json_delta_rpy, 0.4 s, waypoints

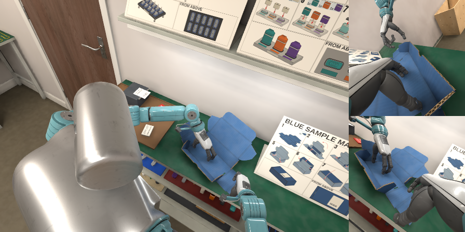R 465 -214 879, 2 30 -95, 94 33 13, 43, tips 15 5 123, 15 82 116, 6 43 74. L 519 -8 846, 1 -1 -100, 1 100 -1, 82, tips 15 3 124, 20 -93 125, 3 -94 125. Base. Camera 17 -292 1741, 48 46 -75, 72 -69 3

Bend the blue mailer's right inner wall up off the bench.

{"right": {"position": {"x": -1.6, "y": 0.0, "z": -42.0}, "rotation": {"roll": -15.5, "pitch": -3.5, "yaw": 17.4}, "grip": 0.25, "thumb": {"thumb_x": 0.3, "thumb_y": 15.6, "thumb_z": -8.3}, "index": {"index_x": 2.0, "index_y": -13.1, "index_z": -11.0}, "middle": {"middle_x": 0.0, "middle_y": 0.0, "middle_z": -2.0}}, "left": {"position": {"x": -1.9, "y": 2.8, "z": -13.8}, "rotation": {"roll": 0.4, "pitch": 0.7, "yaw": -0.3}, "grip": 0.82, "thumb": {"thumb_x": 0.4, "thumb_y": -2.9, "thumb_z": 0.5}, "index": {"index_x": 0.1, "index_y": -0.3, "index_z": 0.0}, "middle": {"middle_x": 0.8, "middle_y": -0.3, "middle_z": 0.9}}, "base": {"forward": -0.1, "left": 0.1, "turn_left": 0.0}}
